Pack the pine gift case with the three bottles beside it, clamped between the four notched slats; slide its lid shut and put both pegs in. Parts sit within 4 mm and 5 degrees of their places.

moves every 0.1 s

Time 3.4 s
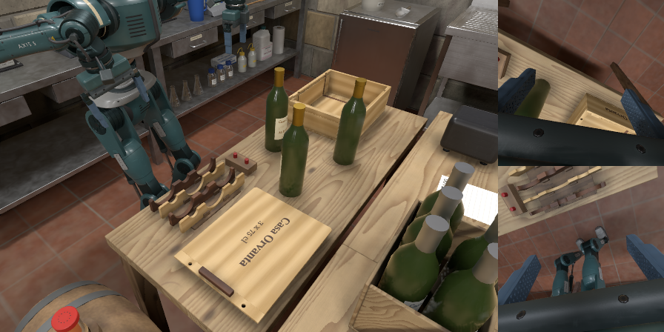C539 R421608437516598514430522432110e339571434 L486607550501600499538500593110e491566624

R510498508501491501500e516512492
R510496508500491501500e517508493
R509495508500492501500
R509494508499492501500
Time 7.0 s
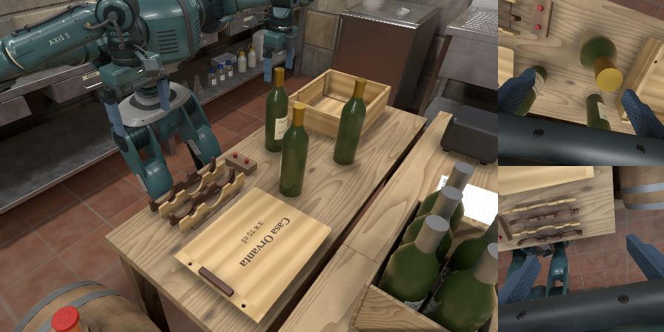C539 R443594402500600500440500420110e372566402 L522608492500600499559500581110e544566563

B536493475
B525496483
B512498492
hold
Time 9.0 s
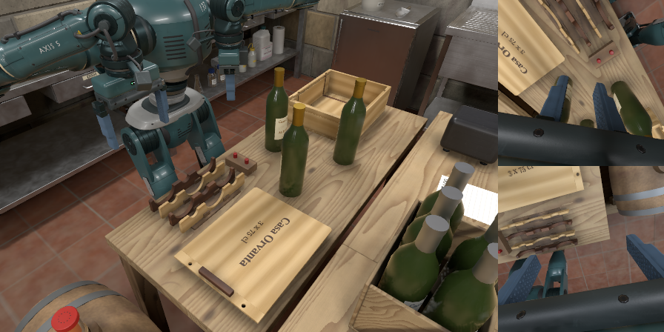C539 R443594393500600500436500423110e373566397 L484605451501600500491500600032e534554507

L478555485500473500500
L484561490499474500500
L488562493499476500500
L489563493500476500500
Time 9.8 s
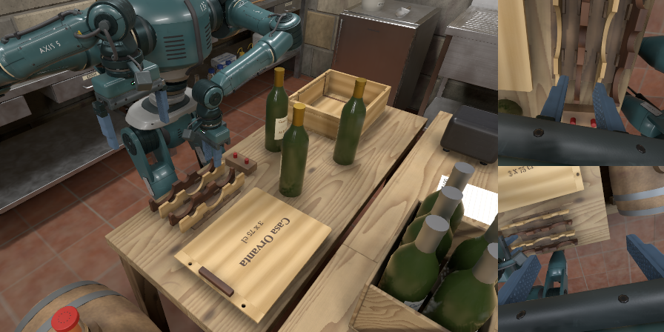C539 R443594393500600500436500423110e373566397 L472655443500600500429500570032e523578493

L495525497500490500500
L498512499
hold
L500500500
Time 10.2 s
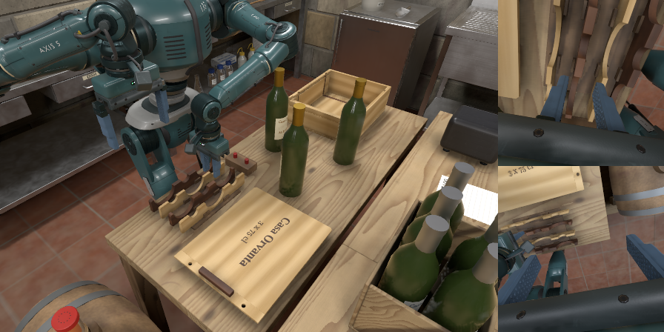C539 R443594393500600500436500423110e373566397 L471662442500600500423500564032e521582492

hold
L500501499
L499508496499499500500
L498517493
L498521494
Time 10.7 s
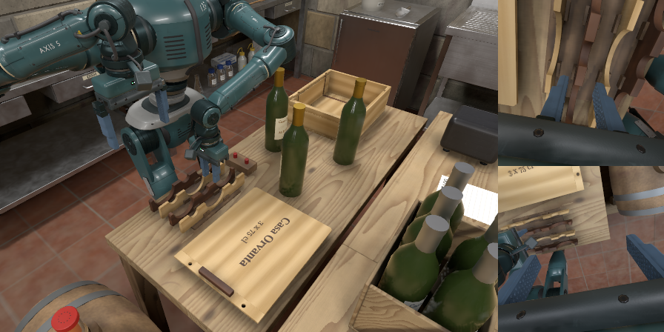C539 R443594393500600500436500423110e373566397 L470666440500600499422501563032e519584491

L499521496500499500500
L499519499
L500516500
L501510500
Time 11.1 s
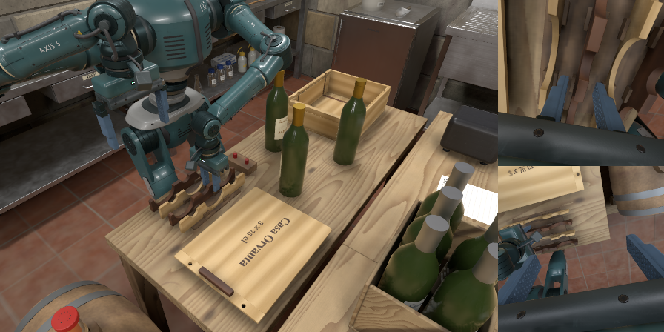C539 R443594393500600500436500423110e373566397 L470674439500600500422501562032e517589490

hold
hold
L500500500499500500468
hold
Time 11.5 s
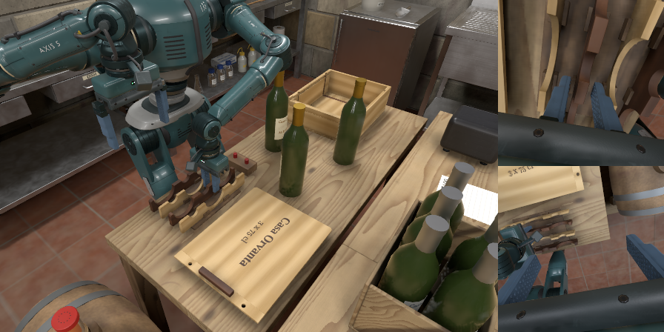C539 R443594393500600500436500423110e373566397 L470675439500600499422501562024e517590490

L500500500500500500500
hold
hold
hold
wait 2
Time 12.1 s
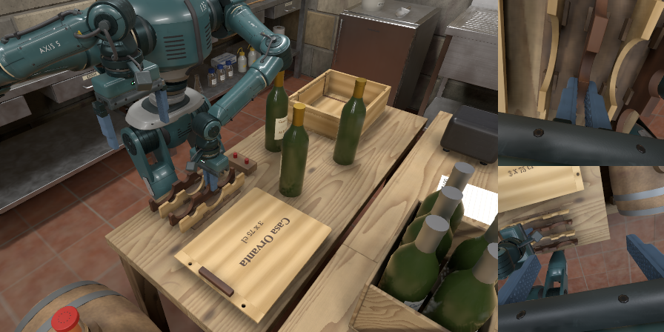C539 R443594393500600500436500423110e373566397 L470675439500600499422501562011e517590490

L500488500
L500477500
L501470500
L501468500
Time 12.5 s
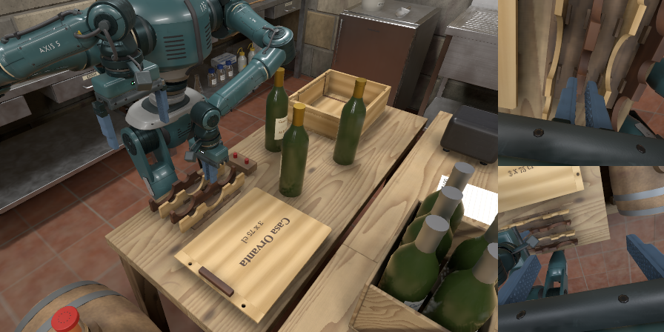C539 R443594393500600500436500423110e373566397 L470665439500600499422501562010e519585491

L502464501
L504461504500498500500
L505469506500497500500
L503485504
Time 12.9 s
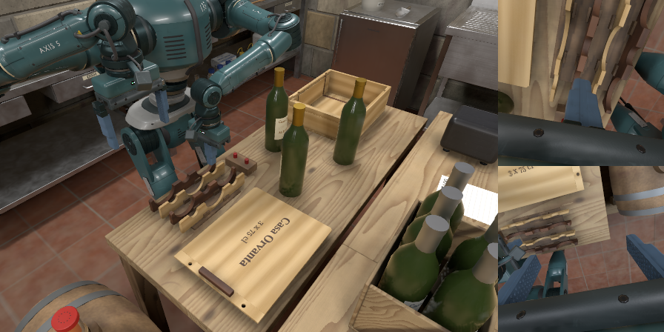C539 R443594393500600500436500423110e373566397 L472651441500600498420501560000e523576493

hold
hold
L498509498500501500532
L497517497501502500500
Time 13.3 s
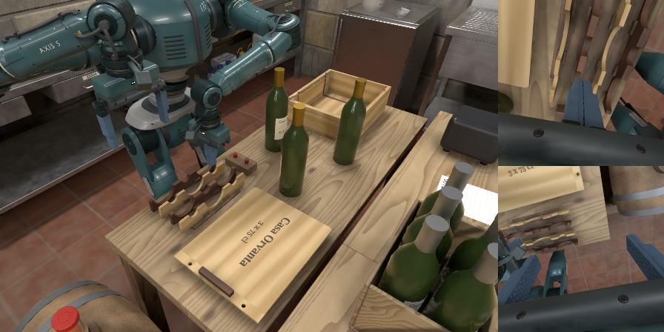C539 R443594393500600500436500423110e373566397 L471653441500600499421501561004e523577493

L496519496501503500500
L497516497501503500500
L498509498
hold
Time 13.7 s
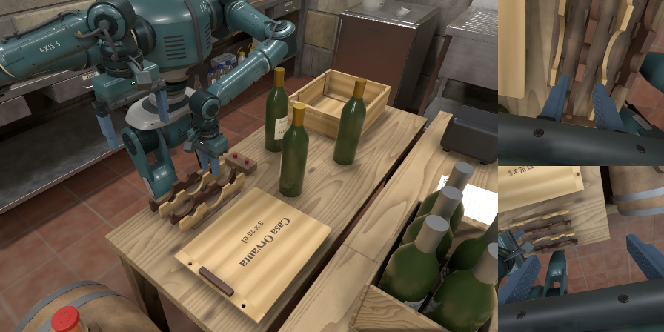C539 R443594393500600500436500423110e373566397 L470658439500600500423500563032e520581491

hold
hold
L501509501
L501517502
L501521502
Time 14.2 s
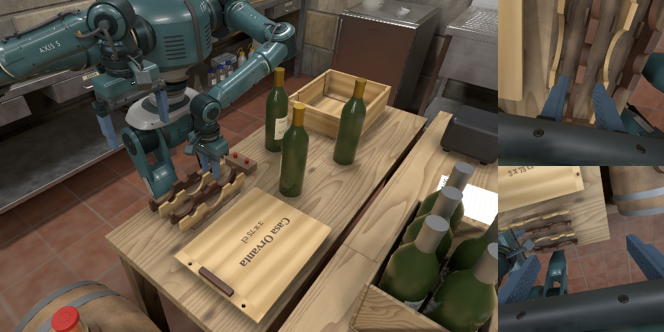C539 R443594393500600500436500423110e373566397 L471662440500600500423500563032e520583491

L500521501
L500520500
L500519500
L500516500
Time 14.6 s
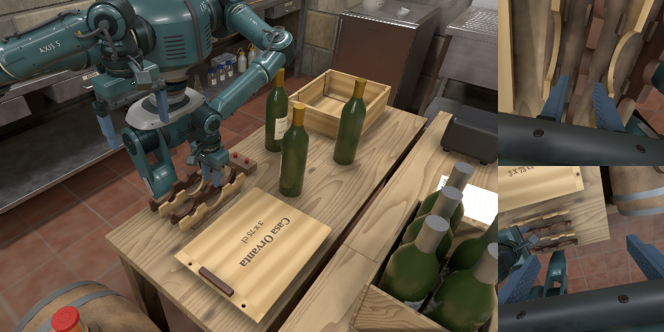C539 R443594393500600500436500423110e373566397 L471670440500600500423500563032e518588491

L500513500
L500508500499501500500
hold
hold
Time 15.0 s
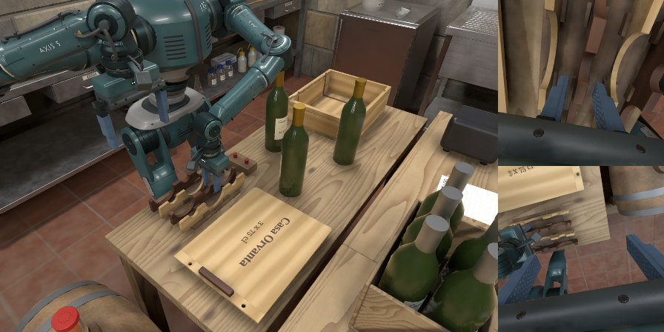C539 R443594393500600500436500423110e373566397 L471674440500600499423501564032e518590491

L500500500500499500468
hold
hold
hold
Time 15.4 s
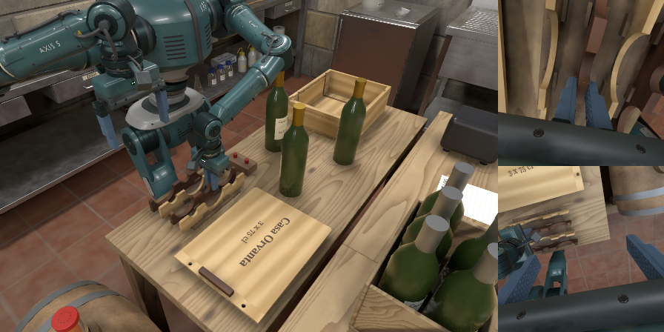C539 R443594393500600500436500423110e373566397 L471675440500600499423501563012e518590491

hold
hold
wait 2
L500488500
L500477500
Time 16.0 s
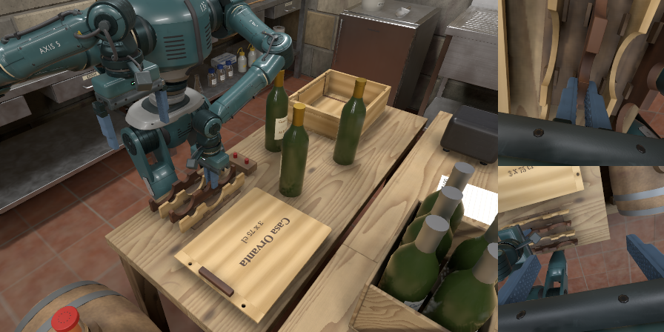C539 R443594393500600500436500423110e373566397 L471671440500600499423501563011e518589491

L501470500
L501468500
L502464501
L504461504500499500500
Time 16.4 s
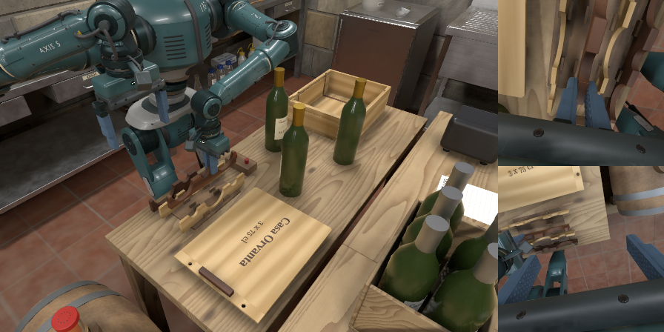C539 R443594393500600500436500423110e373566397 L471659440500600499423501563011e521581492

L510454510501495500500
L516447517501492500500
L520444522500490500500
L522445524500489500500
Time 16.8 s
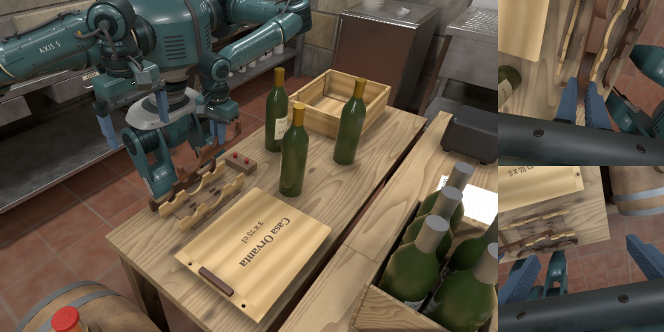C539 R443594393500600500436500423110e373566397 L478634448500600499415501553011e530568499

L523446525501488500500
L524445525501488500500
L524445525501488500500
L524446526501488500500
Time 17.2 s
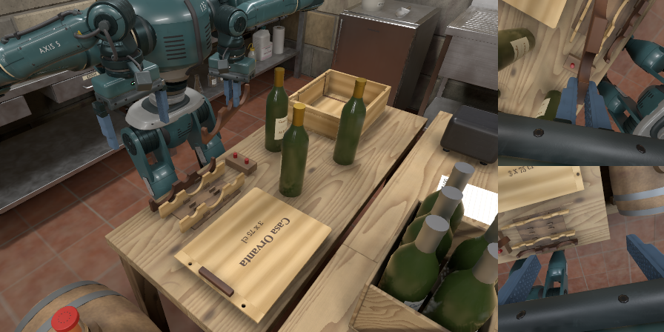C539 R443594393500600500436500423110e373566397 L488610459500600499407500537011e538555513

L526449529501488500500e513473540
L530454532501487500500
L535461538500487500500
L538471542500487500500
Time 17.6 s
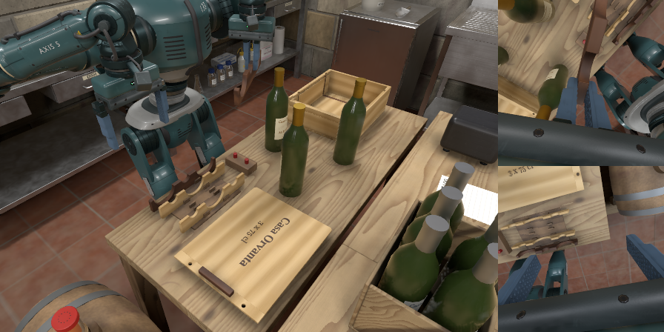C539 R443594393500600500436500423110e373566397 L502592474500600499402500520011e545546532

L541483545501487500500
L543491547501487500500
L544497548501487500500e507511563
L544500549501488500500
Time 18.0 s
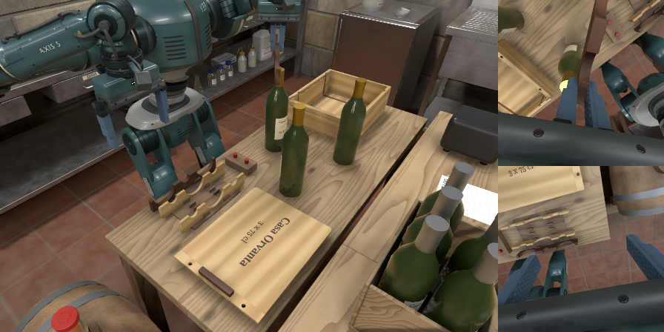C539 R443594393500600500436500423110e373566397 L520588494500600499400500501011e550549558

L544501549501488500500
L544501548501488500500
L545501548501488500500
L545501548501488500500
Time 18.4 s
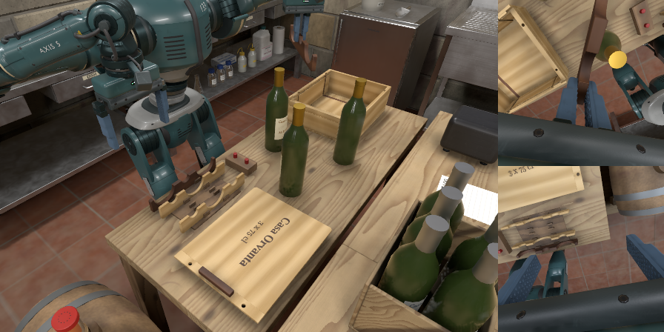C539 R443594393500600500436500423110e373566397 L539588515500600499401500484011e548558582

L545500548501488500500e484518543
L544500548501488500500e483517538
L544501548500488499500e482515533
L545502549500488499500e481512530
